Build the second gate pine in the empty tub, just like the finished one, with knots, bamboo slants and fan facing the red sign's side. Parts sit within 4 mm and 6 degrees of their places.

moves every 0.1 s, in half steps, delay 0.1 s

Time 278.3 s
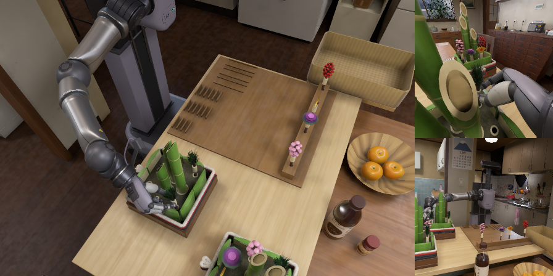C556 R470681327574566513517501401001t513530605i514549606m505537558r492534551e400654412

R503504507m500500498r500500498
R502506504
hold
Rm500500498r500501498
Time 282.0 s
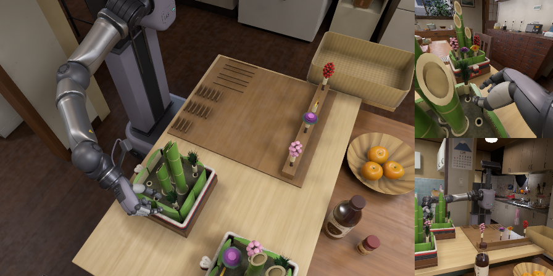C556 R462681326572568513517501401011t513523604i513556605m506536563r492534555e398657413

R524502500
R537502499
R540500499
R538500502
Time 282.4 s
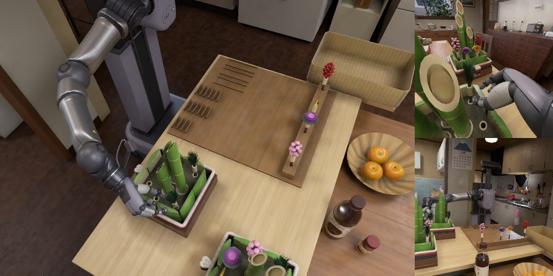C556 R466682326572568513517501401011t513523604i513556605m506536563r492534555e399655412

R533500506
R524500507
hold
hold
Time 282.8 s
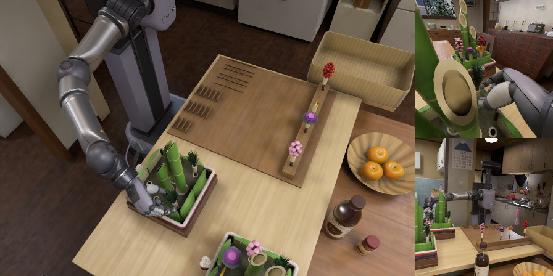C556 R470682326572568513517501401011t513523604i513556605m506536563r492534555e401652411

hold
hold
Rt500504500i500496500
Rt500505500i500495500
hold
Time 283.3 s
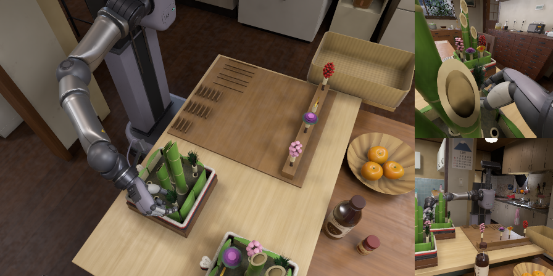C556 R471682326572568513517501401008t513524604i513554605m506536563r492534555e401651411

Rt500504500i501495500
Rt500504500i501495500
Rt500501500i500499500
Rt500505498i500495498m500500499r500500499
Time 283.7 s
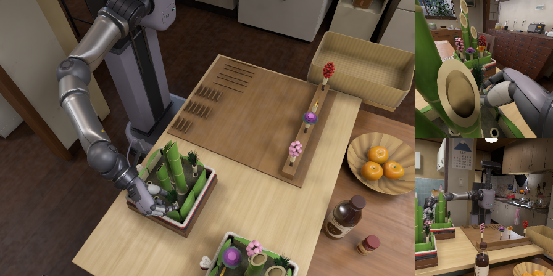C556 R471682326572568513517501401003t513528605i513550606m506536563r492534555e401651411

Rt501509497i501492497m500500497r500500497
Rt501508497
R500494507497500500500t501509497i501492497m500500497
R500490510493500500500t501508498m500500497r500500498
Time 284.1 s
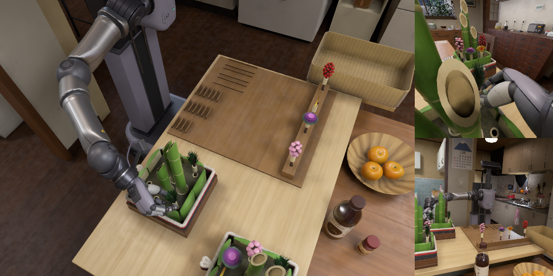C556 R471682326572568513517501401001t513529604i513549605m506536560r492534553e401651411

R498490513491500499500r500500498
R496492512491500499500m500500497r500500498
R499498509
R498504506m500500497r500500498
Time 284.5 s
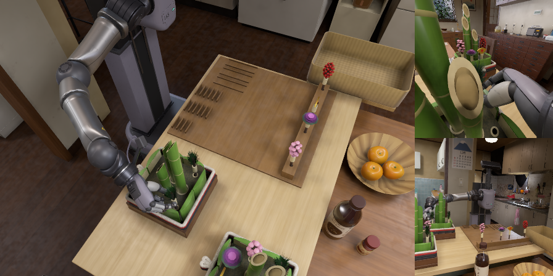C556 R471681328573568510517497401001t513529604i513549605m506536557r492534551e399655412

R500506503
R500504503
Rm500501498r500501498
hold
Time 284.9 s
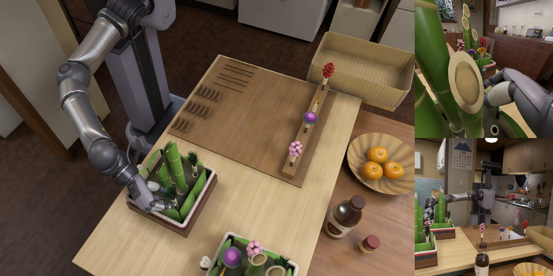C556 R471682328573568510517496401001t513529604i513549605m506537554r492534549e399656413

hold
Rt501504499i501496499
Rt500499500i500499500m500499501r500499501
Rt500498500i500502500
Rt500497500i500503500
Rt500497500i499504500
Rt500497500
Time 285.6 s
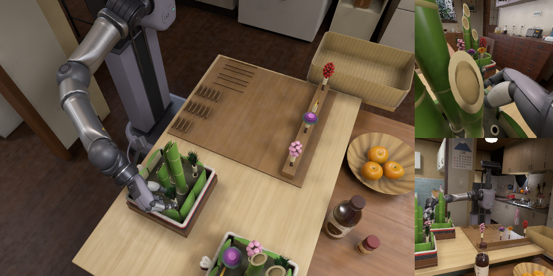C556 R471682328573568510517496401004t513527604i513551605m506537554r492534548e399656413

Ri499503500m500500503r500500503
Rt500498500i500502500m500500504r500499505
Ri500502500
Rr500500504
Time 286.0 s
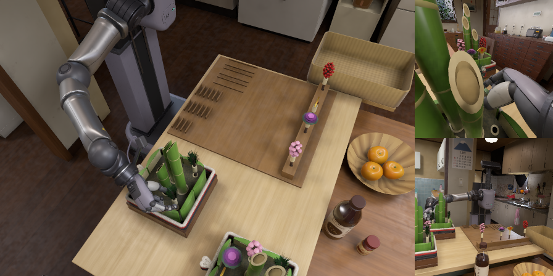C556 R471682328573568510517496401009t512524604i513555605m506536556r492534551e399656413

R493498503m499500502
R480498501
R465496498m500500502r500500501
R450492494m500500502
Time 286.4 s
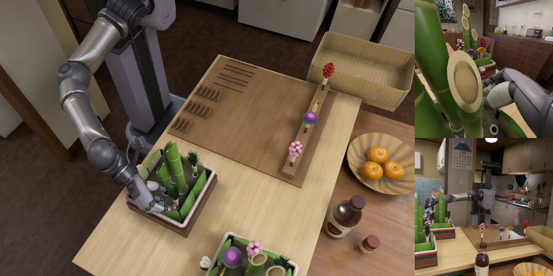C556 R470682328573568510517496401010t512523604i513556605m505536559r492534555e399657413

R452492496
R467494499m500500502
hold
hold
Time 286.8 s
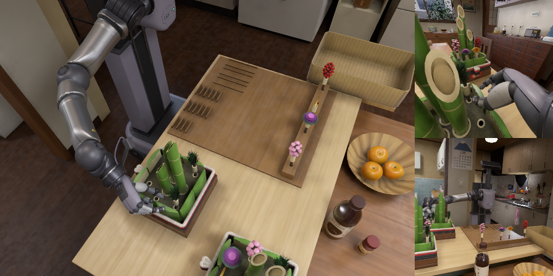C556 R463681327573568510517496401010t512523604i513556605m505536561r492533555e397659414

hold
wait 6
R500496503
hold
R502496501
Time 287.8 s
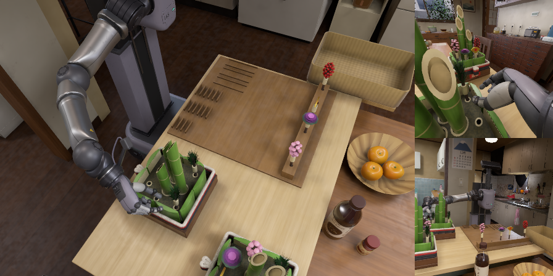C556 R462681327573568510517496401010t512523604i513556605m505536562r492533555e397660414

hold
hold
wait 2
R516502501502490501500
R526504501505480503500e530448477
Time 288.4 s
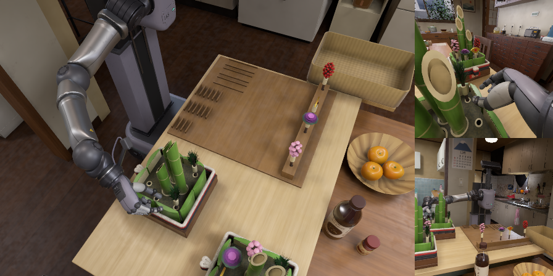C556 R462681327573568510517496401010t512523604i513556605m505536562r492533555e397659414

R529502501504478505500e537450475
R522498501502482504500e533464481
hold
hold
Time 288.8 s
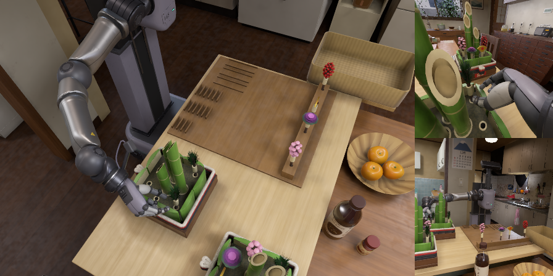C556 R466682327570569518526499404010t512523604i513556605m505536562r492533555e402653411

hold
hold
hold
hold
